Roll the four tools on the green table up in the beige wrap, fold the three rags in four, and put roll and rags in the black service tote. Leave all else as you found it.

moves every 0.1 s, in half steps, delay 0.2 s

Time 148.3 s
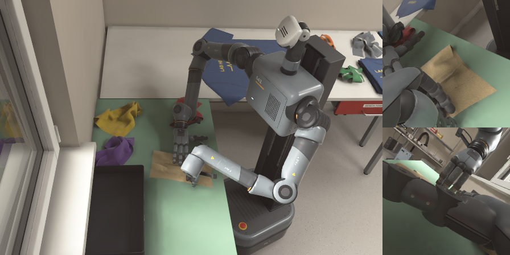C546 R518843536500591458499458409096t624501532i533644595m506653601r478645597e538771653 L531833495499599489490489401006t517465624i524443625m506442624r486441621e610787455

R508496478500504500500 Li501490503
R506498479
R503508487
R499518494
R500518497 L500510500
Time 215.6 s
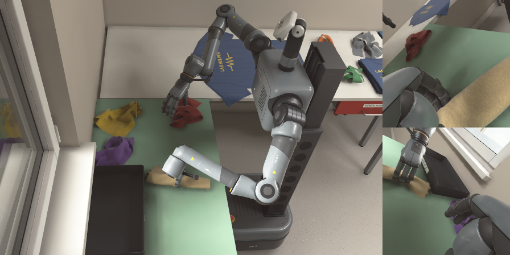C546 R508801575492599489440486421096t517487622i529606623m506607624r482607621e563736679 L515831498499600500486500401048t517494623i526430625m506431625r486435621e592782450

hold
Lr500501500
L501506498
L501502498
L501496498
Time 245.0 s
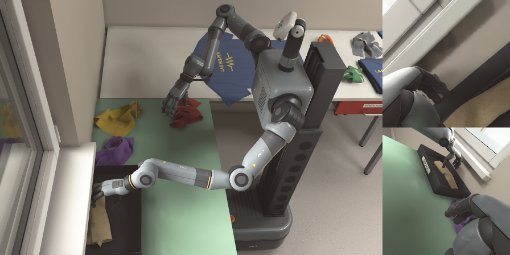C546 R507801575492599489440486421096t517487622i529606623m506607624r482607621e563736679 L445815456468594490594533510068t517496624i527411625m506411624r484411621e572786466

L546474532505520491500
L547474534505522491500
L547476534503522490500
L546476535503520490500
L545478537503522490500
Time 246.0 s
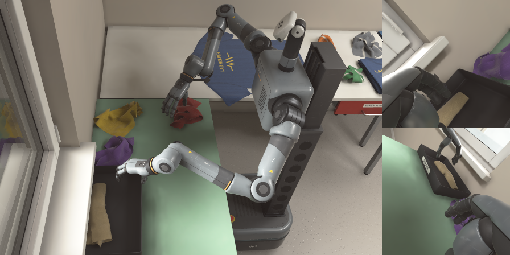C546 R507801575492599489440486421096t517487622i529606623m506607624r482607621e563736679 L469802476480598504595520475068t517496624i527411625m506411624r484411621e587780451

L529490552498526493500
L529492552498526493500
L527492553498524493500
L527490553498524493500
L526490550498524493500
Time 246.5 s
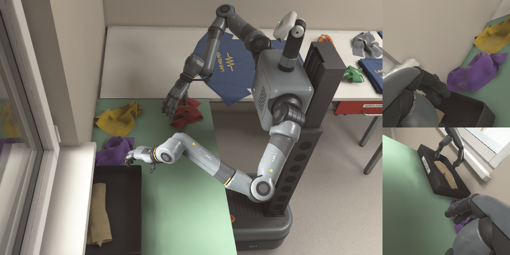C546 R507801575492599489440486421096t517487622i529606623m506607624r482607621e563736679 L477800490487599506587514452068t517496624i527411625m506411624r484411621e586778450

L521494538497520495500
L514496527498512496500
L507498514501506498500
hold
L501500498500500500500
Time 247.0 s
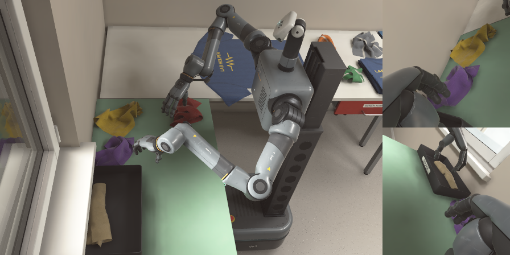C546 R507801575492599489440486421096t517487622i529606623m506607624r482607621e563736679 L483798501493600505577509437068t517496624i527411625m506411624r484411621e583776451

hold
L500500500
hold
Re498498499 Le502494501
Re497494500 L500502500e504488501
R500502500e496492499 L500502500e504486501
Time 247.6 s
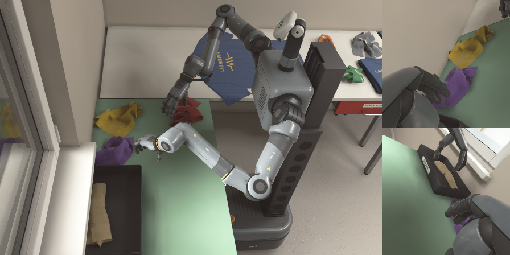C546 R507801575492599489440486421096t517487622i529606623m506607624r482607621e563736679 L483798502494600505576508436068t517496624i527411625m506411624r484411621e583776451

Re496494499 Le506486502
Re496492499 Le505482504
Re497490497 Le506480505
Re497488497 L500502500e506478505
Re497488497 Le507474504
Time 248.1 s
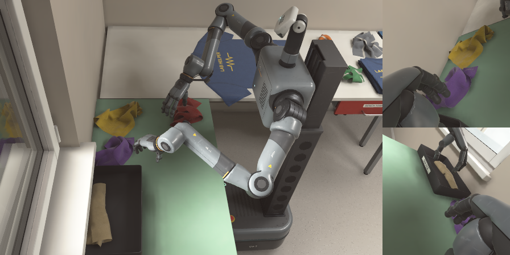C546 R507801575492599489440486421096t517487622i529606623m506607624r482607621e562734679 L483798502494600505576508436068t517496624i527411625m506411624r484411621e584773451

R500500500e497488497 Le506474505
Re497488497 Le508474506
Re498488496 Le506474508
R500500500e498488496 L500500500e506472508
Re499488494 Le505470507
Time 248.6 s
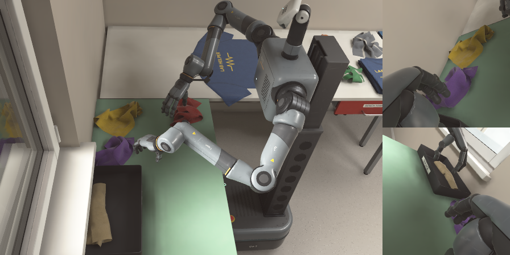C546 R507801575492599489440486421096t517487622i529606623m506607624r482607621e561730678 L483799502494600505576508436068t517496624i527411625m506411624r484411621e586766453

Re501488496 Le505470507
Re501488496 Le505472507
R500500500e501490496 Le504474508
Re502490494 L500498500e504472508
R499498502e502490494 Le504474508
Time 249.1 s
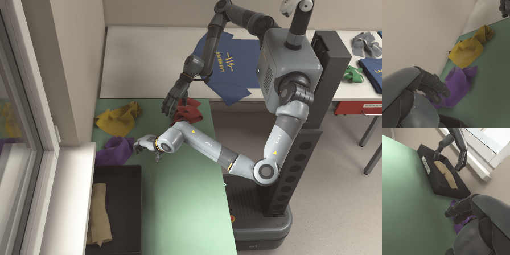C546 R507801575492599489441486421096t517487622i529606623m506607624r482607621e561727677 L483799502494600505576508436068t517496624i527411625m506411624r484411621e587758455

R500498500e503492497 Le502480507
Re503494497 Le502486504
Re501494498 Le500488503
hold
R500498500
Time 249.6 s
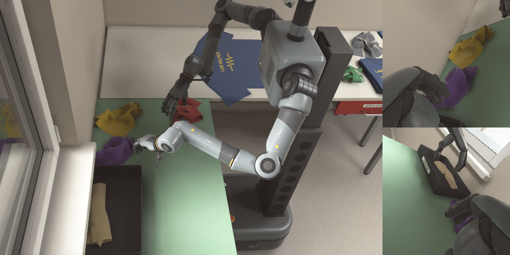C546 R508801575492599489441486421096t517487622i529606623m506607624r482607621e561725675 L483798502494600505576508436068t517496624i527411625m506411624r484411621e588752457

hold
hold
R502498501500502500500i500498501m500499500r500499500
R507498514500508500500t500505501i499489501m500494500r501494500
R513500529501514498500t500511501i498484501m500488500r501488500 L500498500
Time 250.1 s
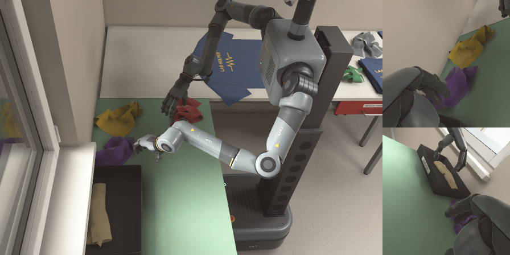C546 R507801575492599489440486421096t517487622i529606623m506607624r482607621e561724675 L483799502494600505576508436068t517496624i527411625m506411624r484411621e588751457

R519500544503522497500t500511501m500488500r501488500
R524498556504526495500t500513501i499489500m500488500r501488500
R526500560504530495500t500514500i499489500m500488500r501488500
R524500559504530495500t500513500i499494500m500488500r501488500
R524500559504530495500t500510500i500495500m500494500r500495500
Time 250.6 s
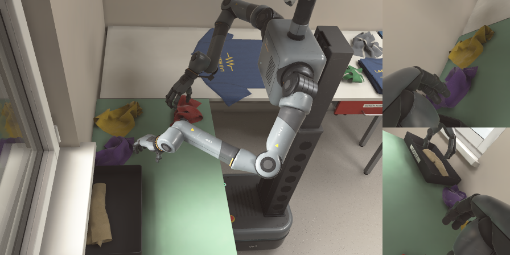C546 R512801586492599493427489433072t517501624i527587625m506592624r483592621e569724680 L483798502493600505576508436068t517496624i527411625m506411624r484411621e588751457

R524500559504530495500t500504500m500495500r500495500
R527500558504530495500t500502500i500497500m500499500
R527500558504530495500t500509499i499493499m500497499
R526506557504530495500t500501500i500499500m500499500
R525512554501530496500i500501500m500498500e528474510
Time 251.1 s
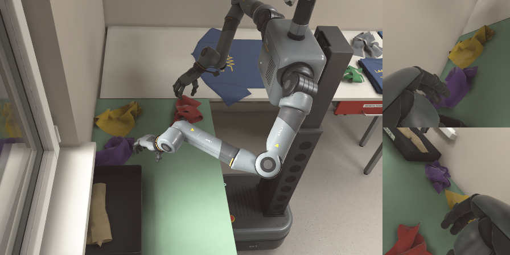C546 R519801602495600497410494456051t517513624i527580625m506582624r484581621e582719687 L483798502494600505576508436068t517496624i527411625m506411624r484411621e588751457

R528520551501532496500e523484506
R529526547503532497500e521492506
R530528545501532498500e523498506
R529526547500534497500
R529528547501534496500
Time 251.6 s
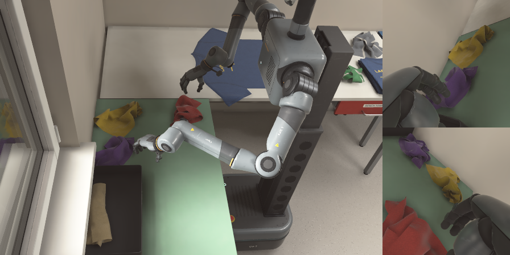C546 R527805616498600499401498484049t517514624i527579624m506580624r484581621e589714689 L483798502494600505576508436068t517496624i527411625m506411624r484411621e588751457

R527530546503532497500
R523538535501526498500
R519544521500520500500
R512540510500514500500
R506530502501508498500
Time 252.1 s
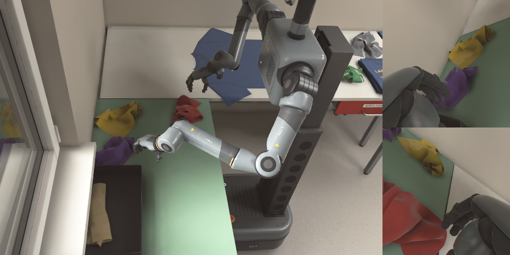C546 R534814627499600500401499512049t517514624i527579624m506580624r484581621e595715690 L483798502493600505576508436068t517496624i527411625m506411624r484411621e588751457

R503516500
R500504500500500500500
hold
hold
R500506500
R500512500
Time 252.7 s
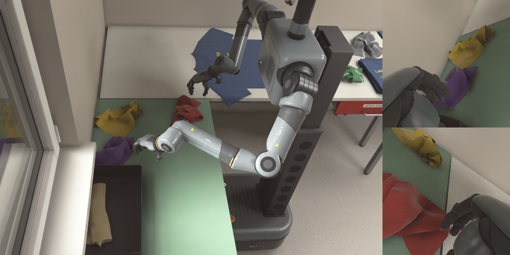C546 R535820628500600500402500518049t517514624i527579624m506580624r484581621e596721689 L483798502493600505576508436068t517496624i527411625m506411624r484411621e588751457

R501518498
R500524497
R498526499
R498526499
R500524500
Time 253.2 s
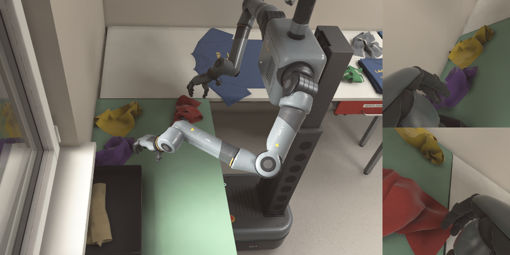C546 R535823628500600500402500518049t517514624i527579624m506580624r484581621e596724689 L483798502493600505576508436068t517496624i527411625m506411624r484411621e588751457

R498524499e494514495
R493522499
R487520500
R487514503
R490506502
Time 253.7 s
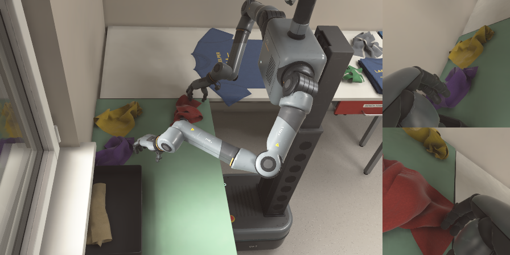C546 R534830627500600500402500517049t517514624i527579624m506580624r484581621e595730687 L483798502493600505576508436068t517496624i527411625m506411624r484411621e588751457

hold
hold
R500500500
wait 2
R500502500
R500506500
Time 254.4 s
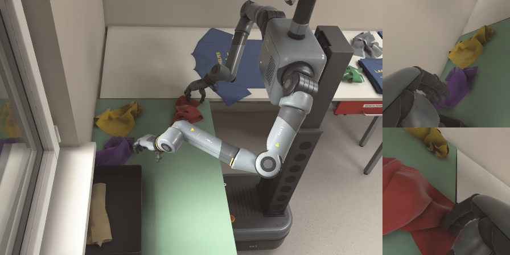C546 R532832628500600500402500517049t517514624i527579624m506580624r484581621e594731686 L483798502493600505576508436068t517496624i527411625m506411624r484411621e588751457

R500506500
R500506500
R502508501
Rm500501501
Rt499499500i500501500
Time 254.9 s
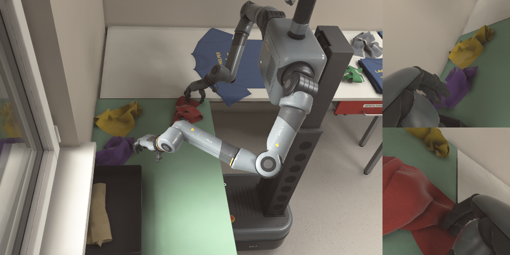C546 R532833628499600500402499517049t517514624i526579624m506579624r484581621e594732686 L483798502493600505576508436068t517496624i527411625m506411624r484411621e588751457

R502508501500500497500
hold
R502506501i500501501
Ri500502501m500502501
hold
Rm500502501
hold
Rt500503500i500498500m500498501r500497500
Rt500505500i500495500m500495500r500495500
